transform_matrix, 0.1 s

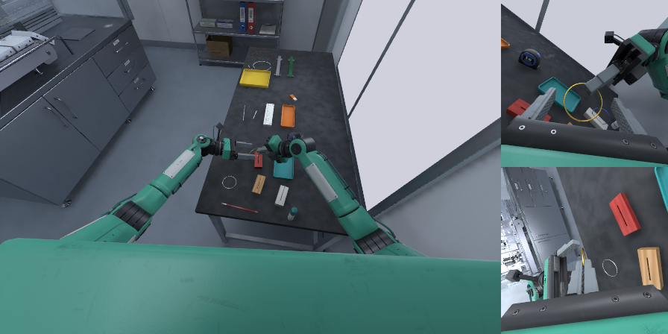R 639 -17 183, 39 69 -61, -23 -57 -79, 2. L 642 25 178, 9 -97 -22, -91 -17 38, 94. Camera 127 3 817, 56 2 -83, 4 -100 0
right matrix: 0.894 -0.228 0.386 0.639 -0.444 -0.573 0.689 -0.017 0.064 -0.787 -0.613 0.183; gripper: 0.002
left matrix: 0.409 -0.909 0.086 0.642 -0.166 -0.166 -0.972 0.025 0.897 0.383 -0.218 0.178; gripper: 0.094

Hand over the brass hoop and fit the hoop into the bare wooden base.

right matrix: 0.889 -0.225 0.398 0.634 -0.448 -0.602 0.661 -0.016 0.091 -0.766 -0.636 0.180; gripper: 0.000
left matrix: 0.413 -0.905 0.103 0.638 -0.174 -0.189 -0.966 0.053 0.894 0.382 -0.235 0.185
